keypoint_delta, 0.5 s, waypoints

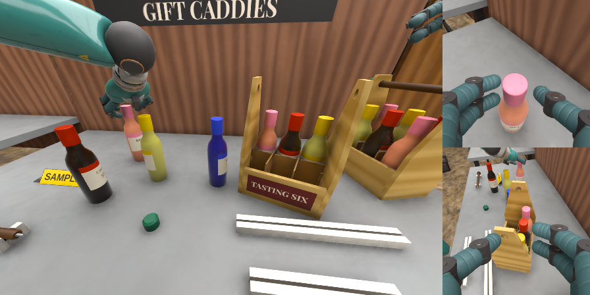R 307 -55 268, -84 51 20, 24 1 97, 34, tips 0 -26 145, 12 25 146, -12 25 146. L -275 109 435, -54 57 61, 75 0 67, 36, tips 0 28 145, 12 -25 147, -12 -26 147. Base. Head 2 29. Camera 285, 0 48 88, 100 0 0

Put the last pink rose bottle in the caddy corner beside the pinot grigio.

R500500500499500495501500504t500500500i500500500m500500500 L499502501488500491511500511t500492500i500505499m500510500 E500500
